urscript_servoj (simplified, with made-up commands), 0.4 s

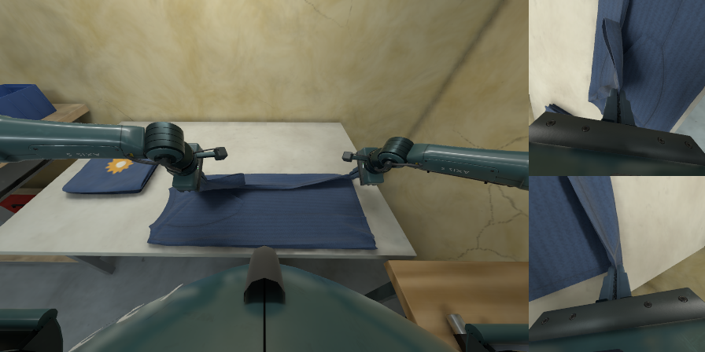R joints 91 59 -113 98 -117 47 -38, 557 -322 854, 49 1 -87, 87 0 49, 3. L joints 103 49 -112 122 -113 70 -11, 461 183 928, 40 1 -92, -92 -1 -40, 3. Torso joints 378. Base. Head 0 46. Camera 110 0 1307, 70 0 -72, 0 -100 0
right: servoj([1.5837, 1.0252, -1.9638, 1.7020, -2.0413, 0.8210, -0.6599])
right: rq_move(249)
left: servoj([1.7928, 0.8483, -1.9508, 2.1230, -1.9776, 1.2147, -0.1845])
left: rq_move(249)
set_torso([0.378])
set_base([0.000, 0.000, 0.0000])
set_head([0.0007, 0.7985])

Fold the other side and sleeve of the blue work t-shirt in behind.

right: servoj([1.5280, 1.0860, -1.9582, 1.7913, -2.2724, 0.7531, -0.4930])
right: rq_move(255)
left: servoj([1.6999, 0.8783, -2.0104, 2.2445, -2.2380, 1.2095, -0.0109])
left: rq_move(255)
set_head([0.0007, 0.7975])
